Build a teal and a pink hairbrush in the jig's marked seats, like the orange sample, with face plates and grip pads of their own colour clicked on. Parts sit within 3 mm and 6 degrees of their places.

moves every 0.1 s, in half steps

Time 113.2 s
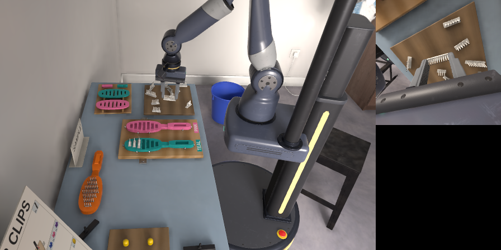C538 R496661500500600500400500508042e552541496

R488452460500526500500
R479472423500550500500
R468490392500570500500
R463498375500578500500
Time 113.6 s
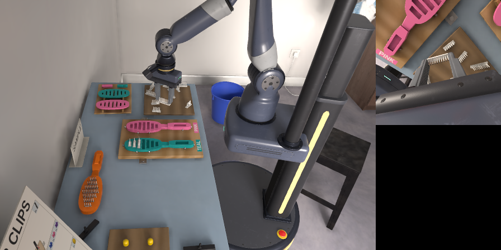C538 R490656482500600501412499548042e554541490

R463500373498580500500
R465500372496582501500
R463500373498582500500
R464500379498578500500
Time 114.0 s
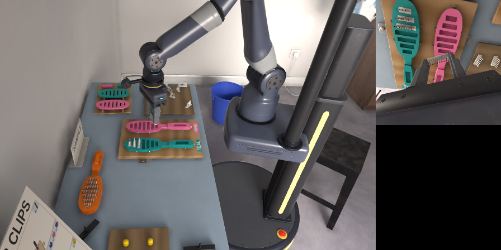C538 R482655454501600501455499589042e546545479

R468504388498572500500
R475512413498556500500
R485522444498536500500
R493528473498520500500
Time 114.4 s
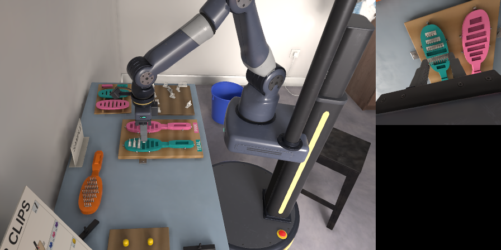C538 R477659437501600501490499600042e539551470

R496526493
R500516502
hold
hold
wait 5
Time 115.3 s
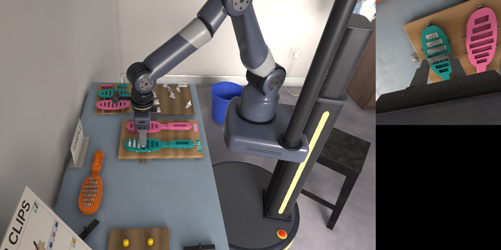C538 R477662437501600500492500600042e537553468

R503504504
R503512504
R501516504
R500514502
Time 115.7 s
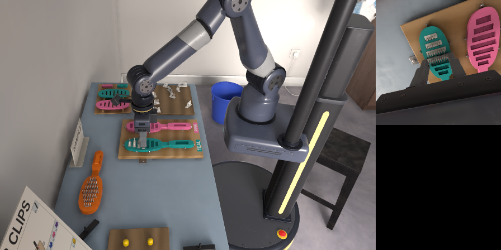C538 R477665437501600500492500600042e536554468

hold
R502504502
hold
hold
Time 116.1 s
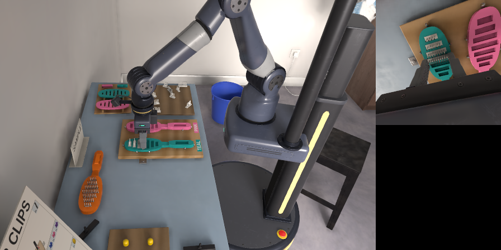C538 R477666437501600500492500600042e535554467

R502498502500500500510
R502498502500500500509
hold
hold
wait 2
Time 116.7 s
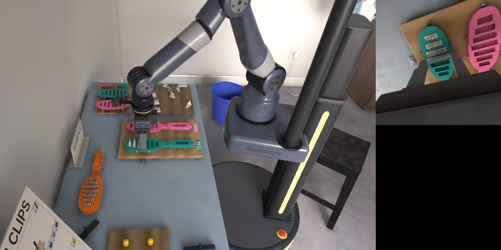C538 R477665437501600500492500600051e535554467

R500474502
R500452508
R500462533498504500500
R500488561500508500500
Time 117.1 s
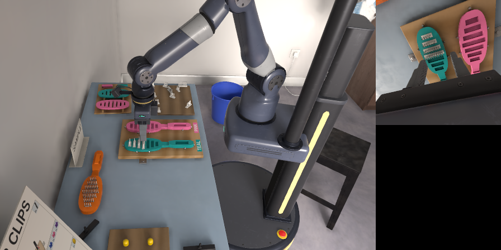C538 R477659440501600500493500600051e538551470

R500498594500512500500
R501498616500516500500
R501498628500518500500
R499500631500518502500
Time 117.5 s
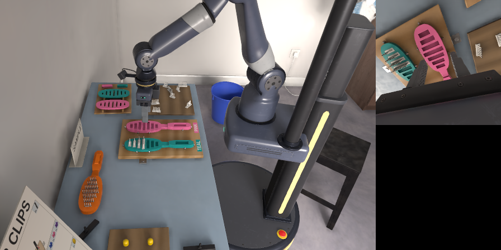C538 R477659467500600499506501600051e540548481

R499500631502518502500
R500498633502518500500
R499498631502516500500
R497498631502516500500
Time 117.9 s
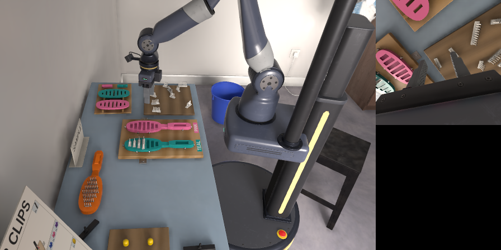C538 R477659496500600500519500598051e541546493

R497500631502518500500
R499500629500518500500
R501502616500516500500
R499506598502512500500
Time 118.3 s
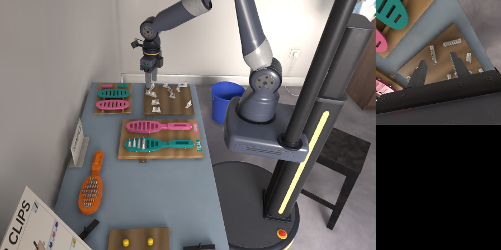C538 R477659522501600499531501595051e540548504

R499516566502508500500
R500522539
R501516516502502502500
hold
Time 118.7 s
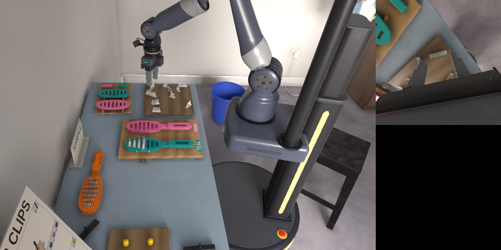C538 R476663529500600500534500594051e537550509

hold
hold
hold
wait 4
R500508500500500500492
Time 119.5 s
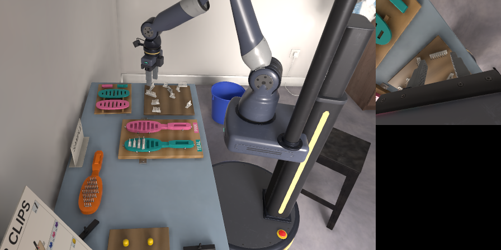C538 R476663529500600500534500594051e537550508

R500518500
R502522500
R502520500
R500512500
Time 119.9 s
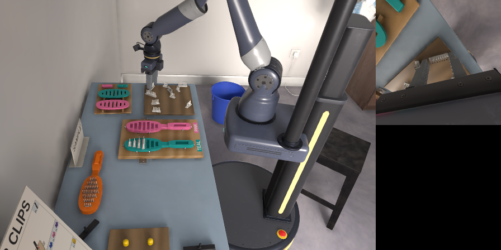C538 R476668529500600500534500594043e535551509

hold
hold
hold
R502500502500500500460
R502500502500500500460
